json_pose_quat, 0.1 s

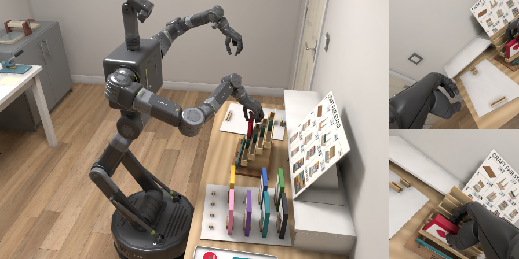R 536 68 188, 2 2 -100, 100 2 2, 28, tips 15 25 125, 23 68 126, 6 68 125, -10 40 66, -21 39 59. L 370 431 360, 0 0 -100, -100 0 0, 16, tips 15 -31 124, 24 -62 126, 6 -63 125, -10 -40 66, -21 -39 60. Base. Camera 661 -1388 1128, -22 79 -57, 96 26 -1
{"right": {"position": [0.536, 0.068, 0.188], "rotation": [0.002, -0.700, -0.714, -0.013], "gripper": 0.028, "thumb": [0.015, 0.025, 0.125], "index": [0.023, 0.068, 0.126], "middle": [0.006, 0.068, 0.125], "ring": [-0.010, 0.040, 0.066], "little": [-0.021, 0.039, 0.059]}, "left": {"position": [0.370, 0.431, 0.360], "rotation": [0.000, 0.706, -0.709, 0.003], "gripper": 0.016, "thumb": [0.015, -0.031, 0.124], "index": [0.024, -0.062, 0.126], "middle": [0.006, -0.063, 0.125], "ring": [-0.010, -0.040, 0.066], "little": [-0.021, -0.039, 0.060]}, "base": [0.000, 0.000, 0.000]}

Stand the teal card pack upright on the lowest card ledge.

{"right": {"position": [0.537, 0.063, 0.218], "thumb": [0.015, 0.026, 0.125], "middle": [0.006, 0.067, 0.125], "little": [-0.022, 0.039, 0.059]}, "left": {"ring": [-0.010, -0.040, 0.065]}}
